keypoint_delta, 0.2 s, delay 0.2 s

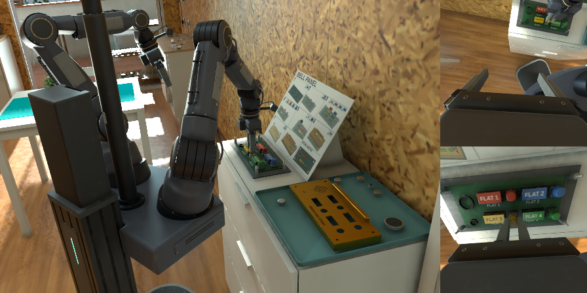R 75 624 1308, 0 100 0, 24 0 -97, 16. L -226 369 1388, 29 95 10, 32 0 -95, 110. Base. Camera 1493, -3 43 90, 100 7 0

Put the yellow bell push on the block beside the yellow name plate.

R501511500503501485496501516 L500500500 B500500500
